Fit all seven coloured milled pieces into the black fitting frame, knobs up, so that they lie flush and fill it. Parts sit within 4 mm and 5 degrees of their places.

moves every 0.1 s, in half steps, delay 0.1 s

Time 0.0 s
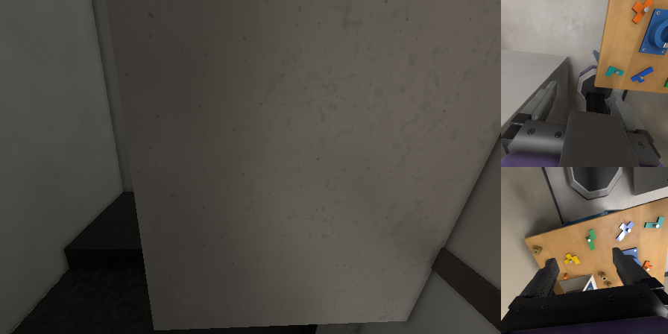C521 R011623147500600500600500499094e000568206 L114627136500600500400500501094e138555214

hold
R500502503501498501500
R498516507506492503500
R498538518514482506500e514494492
R495566532525468512500e527488485
R488592551539454515500e543480481
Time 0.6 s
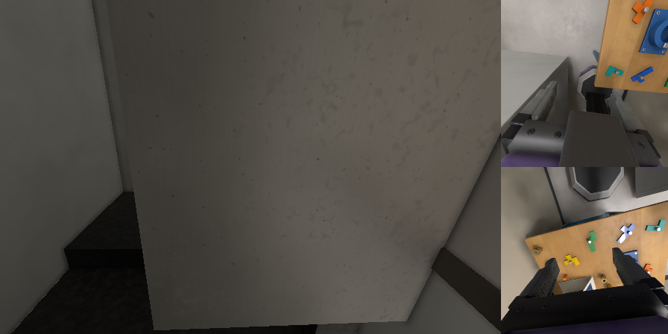C521 R011626148499600504600501504094e000567205 L114628136500600500400500501094e138555214

R479612570551442515500e554478473
R467624590563434514500e566478467
R453626610573432507500e574480465
R440620625582434501500e584482463
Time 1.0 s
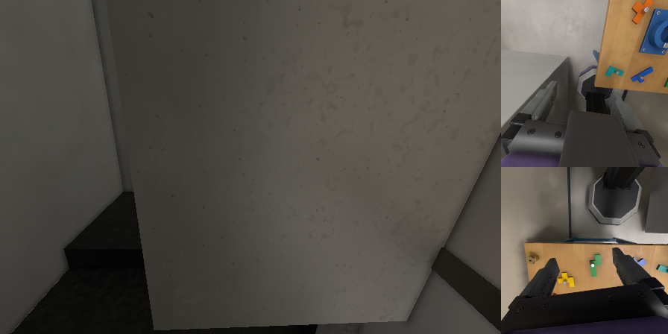C521 R008643159485595527594504535094e000564201 L114628136500600500400500501094e138554214

R428604636586438494500e590484463
R421584640587446486500e594488465
R421562640585458479500e594492468
R426542633578470474500e591496470
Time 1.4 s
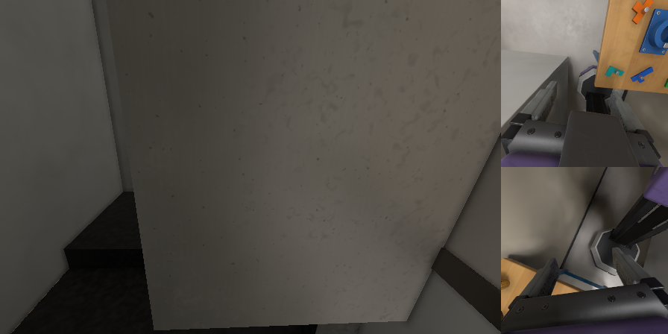C521 R000660179473576559577480561094e000562195 L114628136500600500400500501094e138555214

R433524620568480473500e587500475
R443510605557488473500e578502480
R455502585546494475500e565504484
R468498565533498479500e551504490
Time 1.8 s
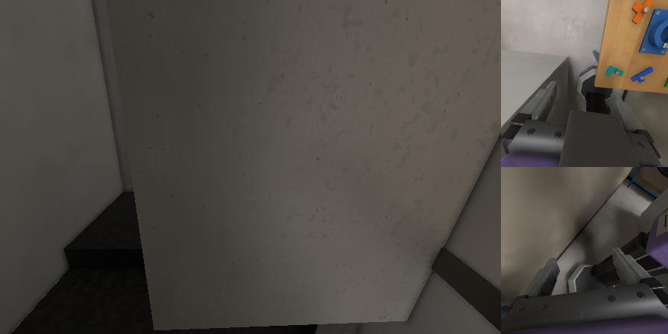C521 R000664197473553580565449556094e000562192 L114628136500600500400500501094e138555214

R478496543521500485500e537504492
hold
R494498511
hold
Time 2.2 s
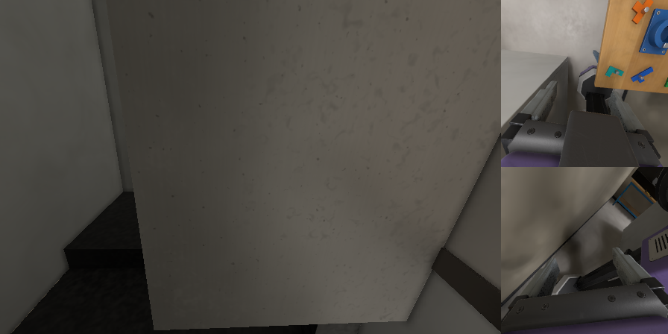C521 R000664204477545586561438549094e000562191 L114628136500600500400500501094e138554214

hold
hold
hold
L496496496499500499500
L480482486492498494500e489498497
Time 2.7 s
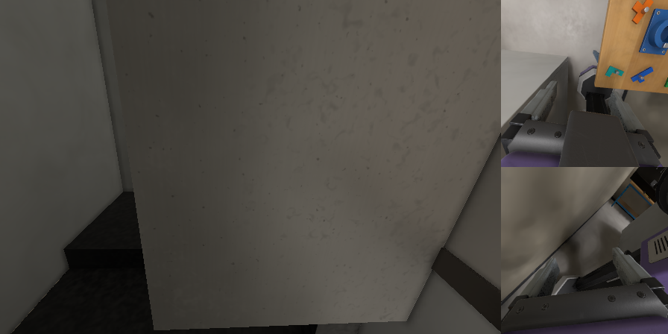C521 R000664204477545586561437549094e000562191 L114627136500600500400500501094e138554214

L454460467482496487500e475496491
L416434448468494481500e458494485
L371408436454492478500e441492479
L327388433444490482500e430494476
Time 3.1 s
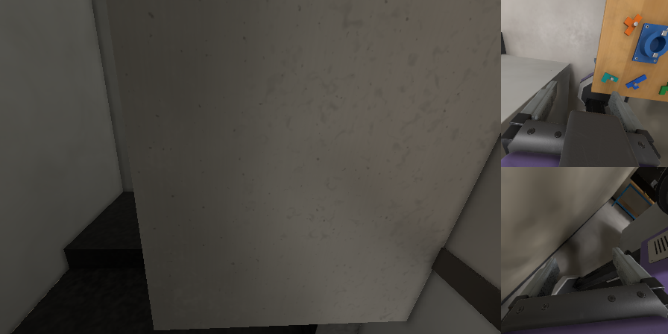C521 R000664204477545586561437549094e000563191 L101617127511598484401510496094e132554212

L294378445436490492500e423496475
R499500501 L277378465435490502500e421498476
L282388488440492513500e428500480
L309404504450496518500e441502485
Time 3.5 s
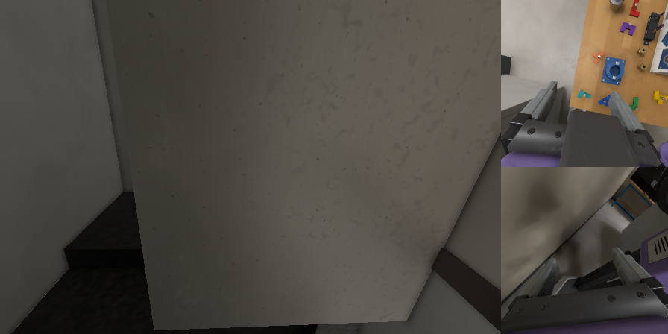C521 R000664204477545586561437549094e000562192 L073601121514589457401510488094e120553208

L356430512463498519500e458504491
L411456511e476502495
hold
hold
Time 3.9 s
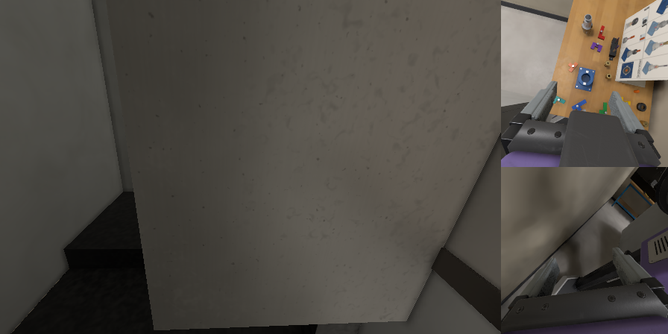C521 R000664204477545586561437549094e000562192 L054592123508582444401501486094e115554207

hold
L497500500499500501500
hold
hold
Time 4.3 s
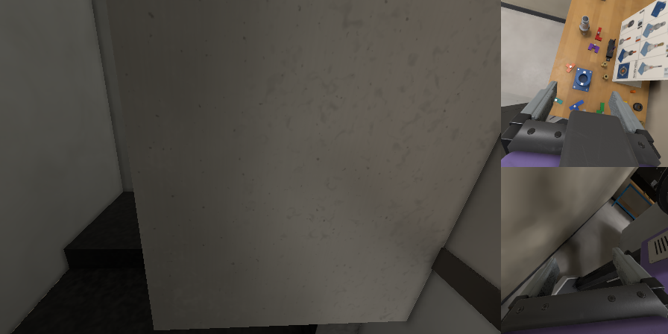C521 R000664204477545586561437549094e000562191 L054592123508582443401500487094e115553207

B496500501
B487500504
B474500508
R501498507500500500500 L501494510 B461500512
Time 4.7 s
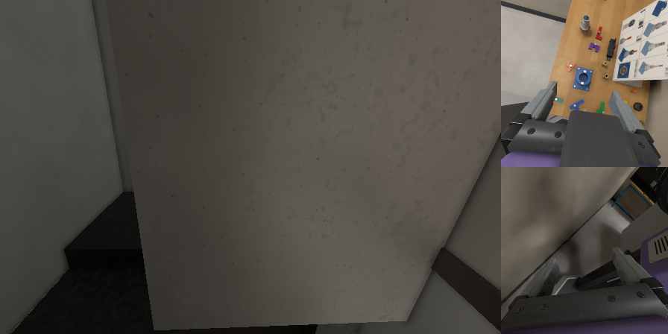C521 R000664207476545586560437549094e000562196 L055593126508582444401500485094e115553213

B449499515
B441499518
B436499519
B435499519
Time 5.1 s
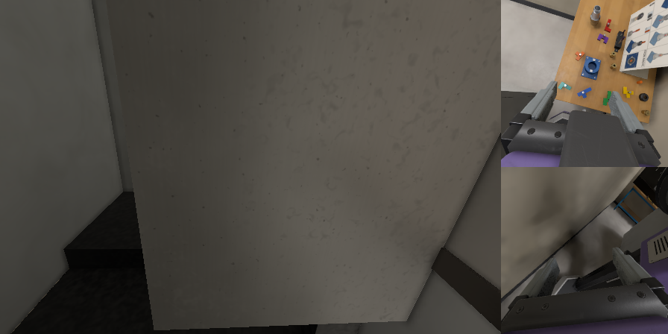C521 R000664229472545585558437552094e000563216 L061592151511582444402500481094e116553239

B436499519
B440499518
B446499516
B456499513
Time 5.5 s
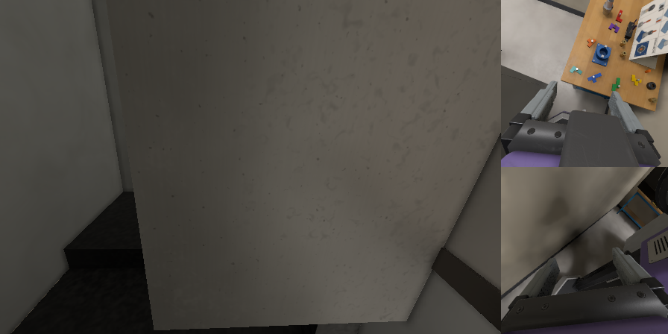C521 R000664251468545583555437555094e000563238 L066592178514582444403500476094e117553267

B468500508
L500504492 B482500504
hold
B497500501
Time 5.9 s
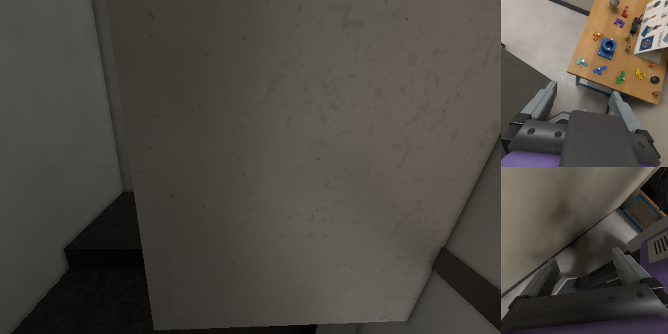C521 R000664258466545583554437556094e000563246 L067592187515582444403500474094e116553278

B494500500
B489500500
B485500499
B481500499
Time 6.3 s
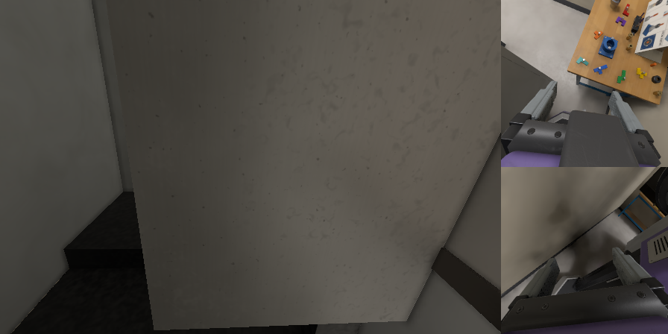C521 R000664262466545583554437556094e000563250 L067592190515582445403500474094e116553281

B477500499
B473500500
B470500500
B466500500
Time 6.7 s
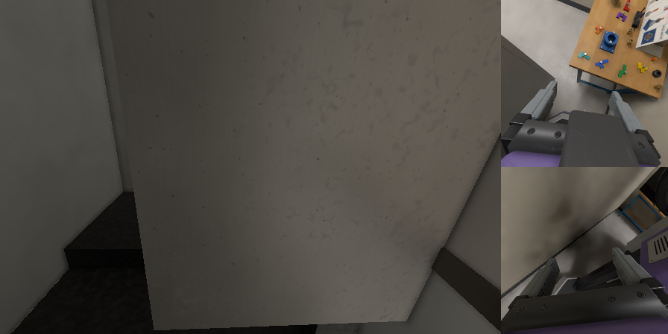C521 R000664272466545583554437556094e000563261 L065592200515582445403500474094e114553292

B462500499
B458500499
B455500499
B452500499
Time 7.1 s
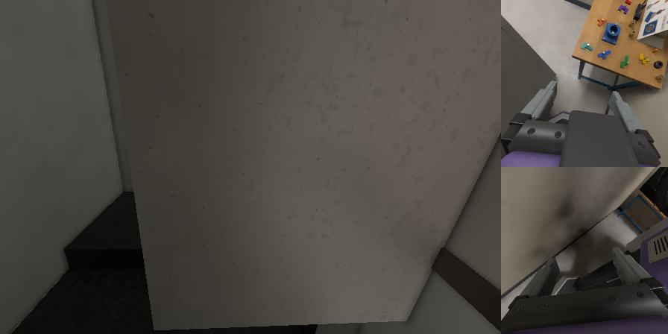C521 R000664290467545583554437556094e000563278 L063592217515582445403500474094e112553309

B449500499
B446500499
B443500499
B440500499
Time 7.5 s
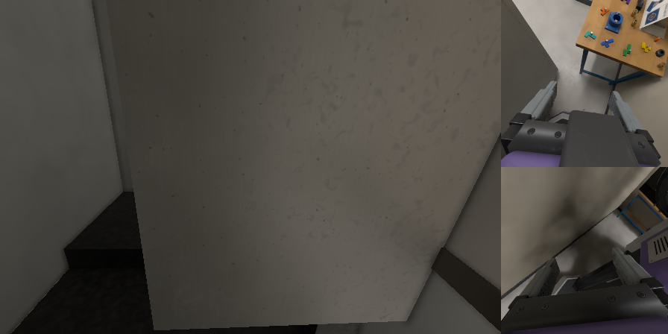C521 R000664312467545583554437556094e000563300 L060592240515582445403500474094e110553331

B437500499
B435500499
B433500499
B431500499
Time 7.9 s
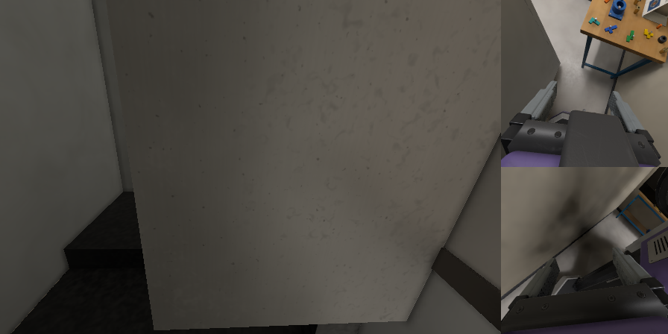C521 R000664339467545583554437556094e000563327 L056592266515582444403500475094e106553357

B429500499
B427500499
B426500499
B424500499
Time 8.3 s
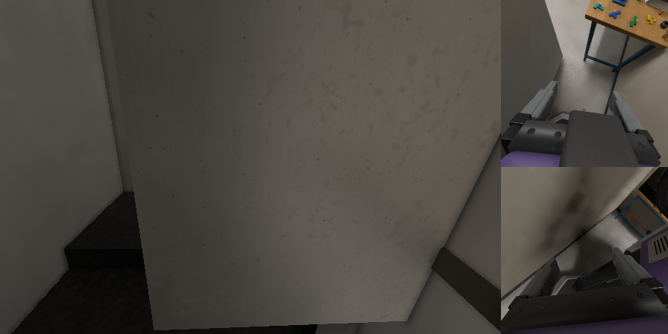C521 R000664369467545583554437555094e000563358 L053592296514582444403500475094e103553387

B423500498
B422500498
B422500498
B421500499
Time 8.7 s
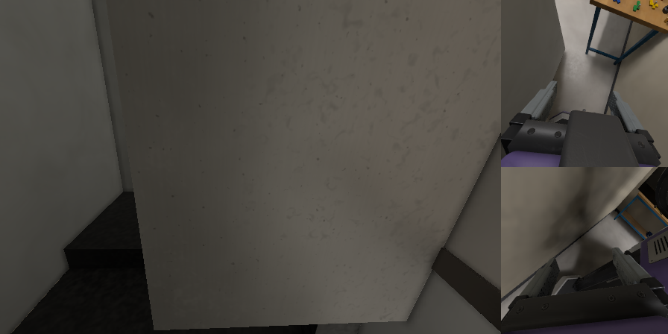C521 R000664402468545583555437555094e000563390 L048592329514582444403500475094e099553419

B420500499
B420500499
B421500499
B421500499
